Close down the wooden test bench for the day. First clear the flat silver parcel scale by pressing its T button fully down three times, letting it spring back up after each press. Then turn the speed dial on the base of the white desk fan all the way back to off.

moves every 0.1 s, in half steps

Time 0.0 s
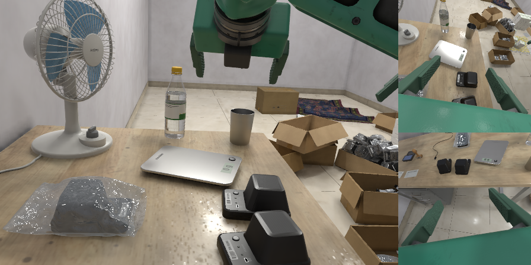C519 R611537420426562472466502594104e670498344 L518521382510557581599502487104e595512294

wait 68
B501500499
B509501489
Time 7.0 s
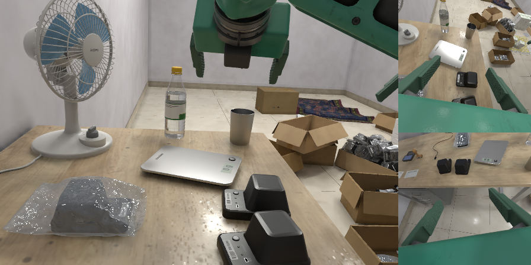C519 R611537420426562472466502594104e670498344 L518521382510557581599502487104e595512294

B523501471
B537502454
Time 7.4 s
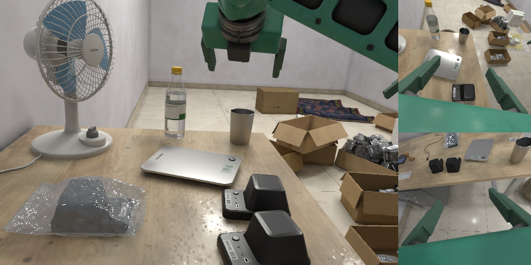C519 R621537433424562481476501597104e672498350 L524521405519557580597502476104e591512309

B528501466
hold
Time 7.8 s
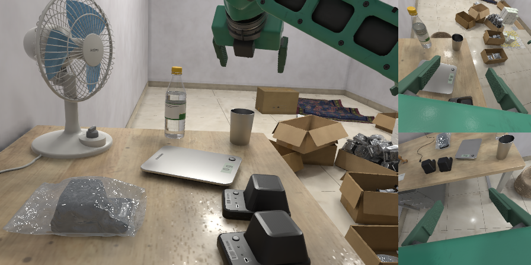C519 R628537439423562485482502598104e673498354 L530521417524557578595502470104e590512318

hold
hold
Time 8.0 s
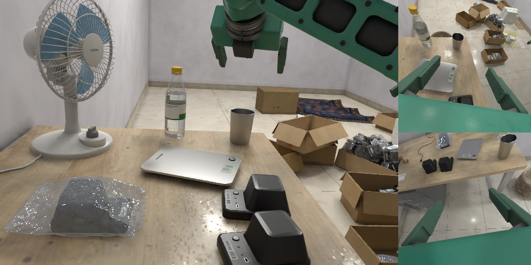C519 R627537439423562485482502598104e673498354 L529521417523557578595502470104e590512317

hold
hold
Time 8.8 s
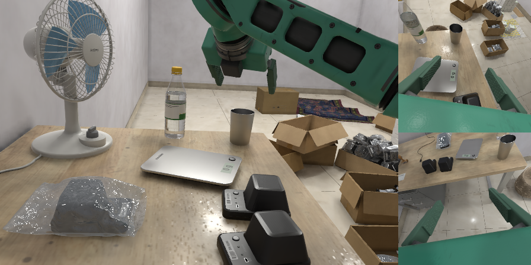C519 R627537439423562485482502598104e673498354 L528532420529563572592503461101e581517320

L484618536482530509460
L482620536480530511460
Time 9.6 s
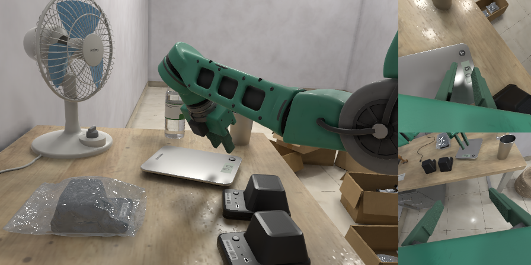C519 R627537439423562485482501598104e673498354 L522575434541581542571501430031e558526337

L498514502
L500502500500500502500
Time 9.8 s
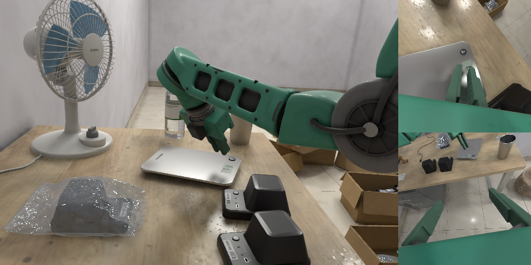C519 R627537439423562485482501598104e673498354 L522578434542582540569500428013e557526338

hold
hold
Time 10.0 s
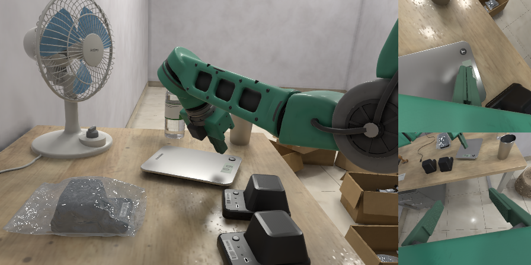C519 R627537439423562485482502598104e673498354 L522578434541582540569500428000e557526338

L500500500
hold
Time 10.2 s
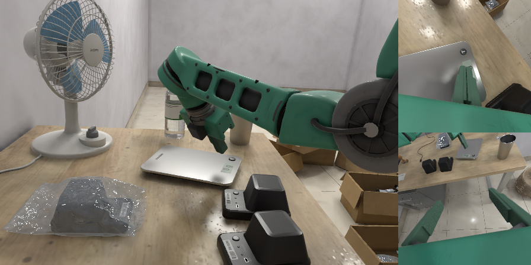C519 R627537439423562485482502598104e673498354 L522578434541582540569500428000e557526338

hold
L512506516
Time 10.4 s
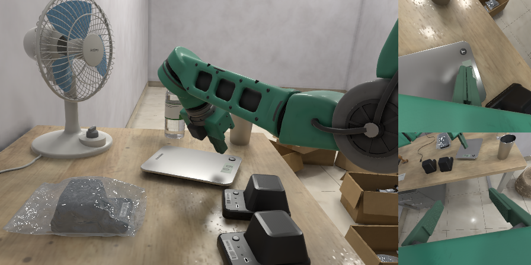C519 R627537439423562485482502598104e673498354 L522578434541582540569500428000e557526338

L525512532
L541518551
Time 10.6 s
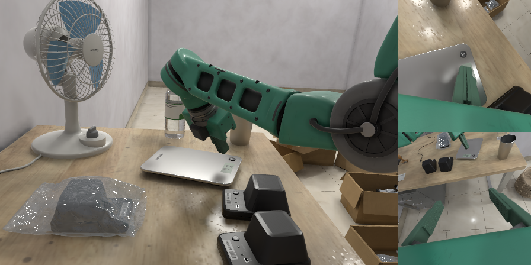C519 R627537439423562485482502598104e673498354 L523578436541582540569500428000e557526338

L544520558
L535526548
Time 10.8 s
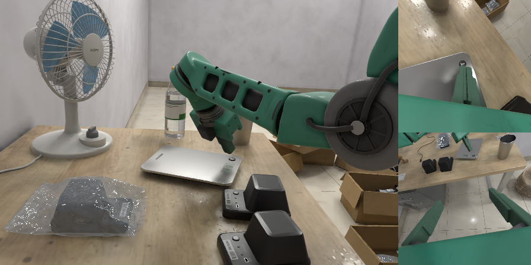C519 R627537439423562485482502598104e673498354 L528581442541582539569500428000e556526340

L522532530
L508534511500498500500
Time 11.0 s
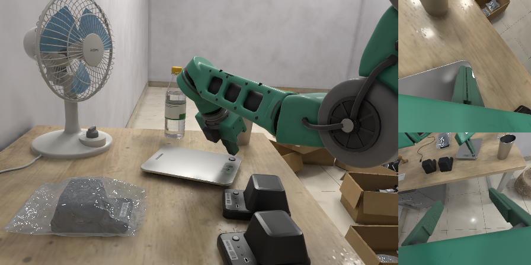C519 R627537439423562485482501598104e673498354 L531584446541582539569500428000e555527341

L504528503
L500516500
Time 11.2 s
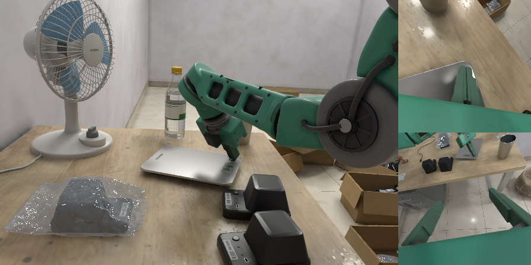C519 R627537439423562485482502598104e673498354 L531586446541582540570500428000e555527341

L500510500
L500500500
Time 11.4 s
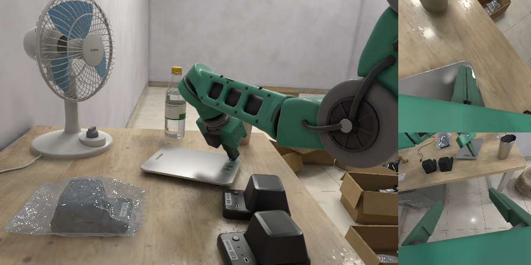C519 R627537439423562485482502598104e673498354 L531586446541582540570500428000e555527341

L500490500
L500484500
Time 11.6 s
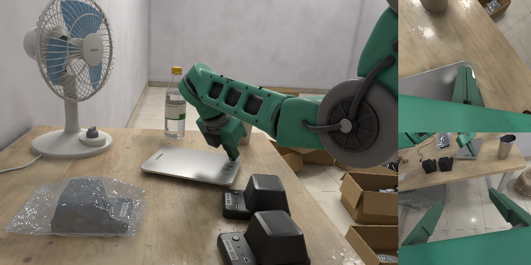C519 R627537439423562485482502598104e673498354 L531586446541582540570500428000e555527341

L500482500
L500496500
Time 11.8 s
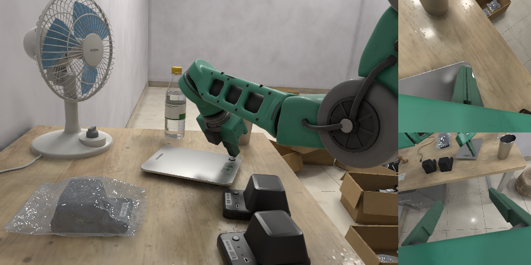C519 R627537439423562485482502598104e673498354 L531584446541582540570500428000e555527341

L500508500
L500522500
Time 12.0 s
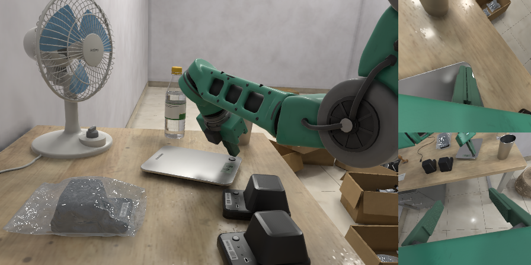C519 R627537439423562485482502598104e673498354 L531585446541582540570500428000e555527341

L500522500
L500516500
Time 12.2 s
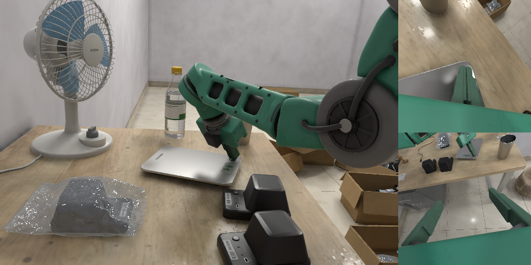C519 R627537439423562485482502598104e673498354 L531586446541582540570500428000e555527341

L500510500
L500500500
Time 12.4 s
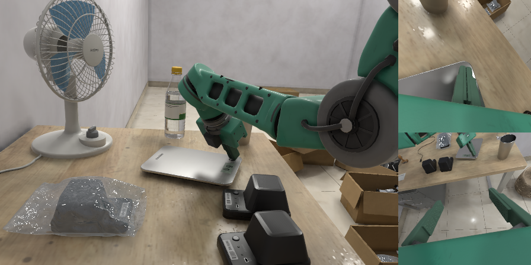C519 R627537439423562485482502598104e673498354 L531586446541582540570500428000e555527341

L500490500
L500484500
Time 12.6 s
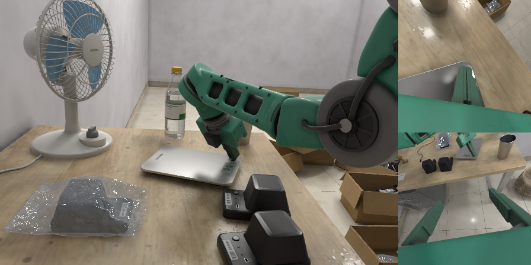C519 R627537439423562485482502598104e673498354 L531586446541582540570500428000e555527341

L500482500
L500496500
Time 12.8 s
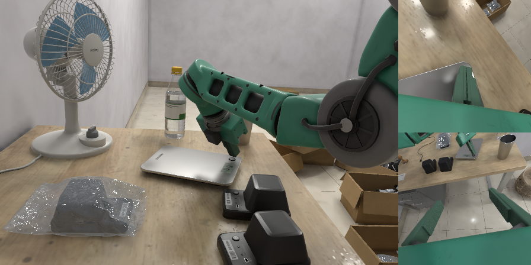C519 R627537439423562485482502598104e673498354 L531584446541582540570500428000e555526341

L500510500
L500522500
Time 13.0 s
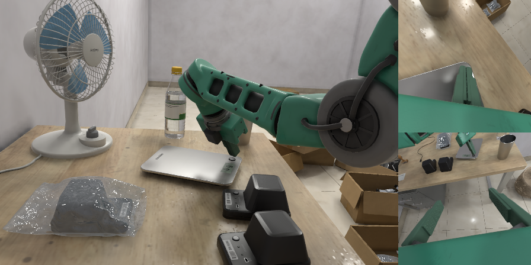C519 R627537439423562485482502598104e673498354 L531585446541582540570500428000e555526341

L500522500
L500516500
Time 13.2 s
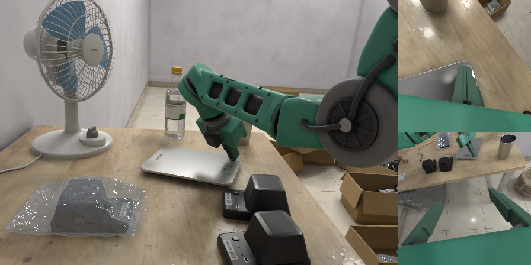C519 R627537439423562485482502598104e673498354 L531586446541582540570500428000e555527341

hold
hold
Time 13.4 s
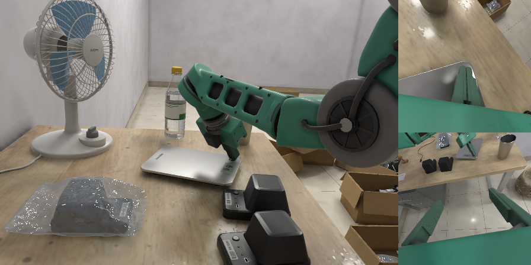C519 R627537439423562485482502598104e673498354 L531586446541582540570500428000e555526341

hold
hold
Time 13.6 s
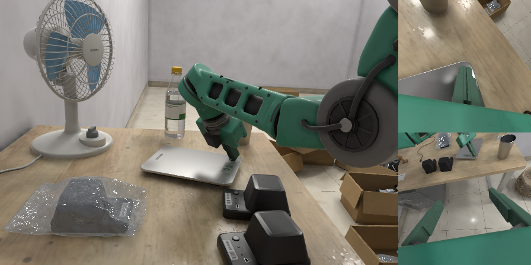C519 R627537439423562485482502598104e673498354 L531586446541582540570500428000e555527341

L498476500500502502500
L494444499499504504500
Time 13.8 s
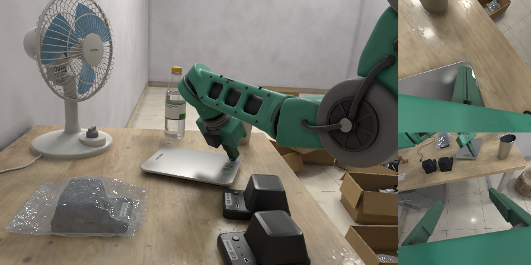C519 R627537439423562485482502598104e673498354 L531586446541582540569500428000e555527341

L476430500504512513500
L460444500507520521500e492502511
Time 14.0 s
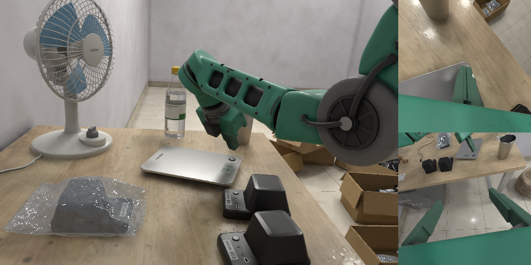C519 R627537439423562485482502598104e673498354 L529578446540583539567503426000e554526341

L445470499508526528500
L443486501509526530500
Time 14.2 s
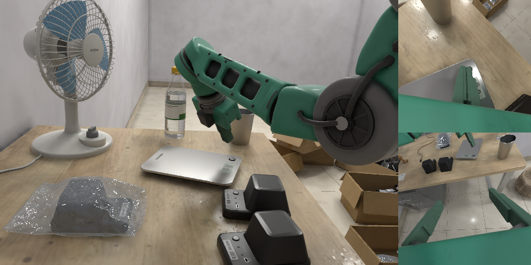C519 R627537439423562485482502598104e673499354 L524575446535585539560511421000e553527343

L441496499509526530500
L443498499509528530500
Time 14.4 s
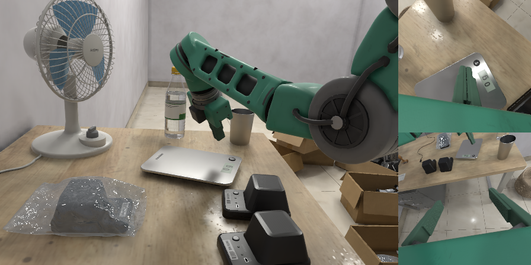C519 R627537439423562485482502598104e673498354 L520574446532587539554517418000e553527344

L441498501509528532500
L439498500509528532500
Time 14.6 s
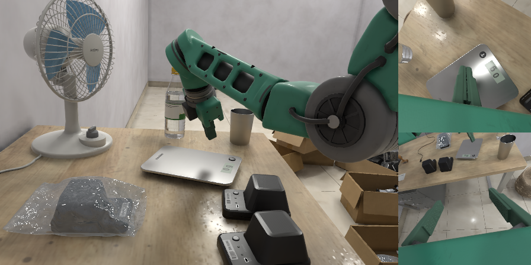C519 R627537439423562485482502598104e673498354 L513574446525589539541527413000e552527345

L441496501509528530500
L441496501509528530500
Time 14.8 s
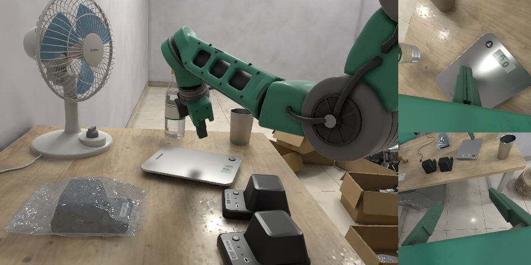C519 R627537439423562485482502598104e673498354 L507574446520590540529533410000e551527346

L441496501509526530500
L441496503509526530500
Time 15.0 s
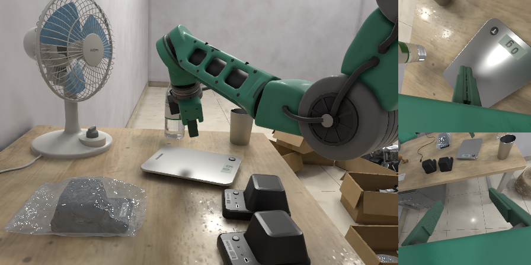C519 R627537439423562485482502598104e673498354 L503573447516590541520537410000e550527347

L443496501509526530500
L443494503509528532500
